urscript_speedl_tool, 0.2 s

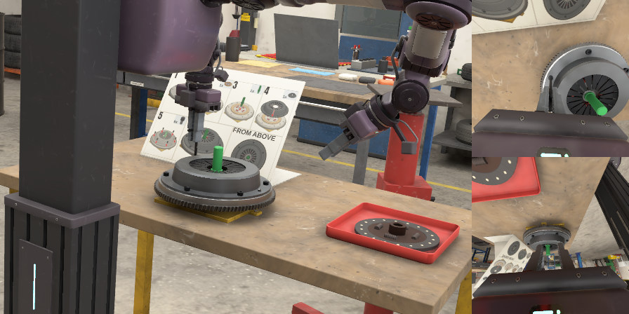R 218 309 1337, -59 71 39, -55 0 -84, 30. L -68 364 1613, -1 100 1, 74 1 -68, 6. Base. Camera 1296, 2 24 97, 100 -9 0

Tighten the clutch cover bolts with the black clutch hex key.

speedl(in_tool([0.000, 0.000, 0.000, 0.00, 0.00, 0.00]), a=5) # right
rq_move(186) # right
speedl(in_tool([0.001, 0.005, 0.000, 0.00, 0.04, -0.56]), a=5) # left
rq_move(255) # left
set_base([0.000, 0.000, 0.00])
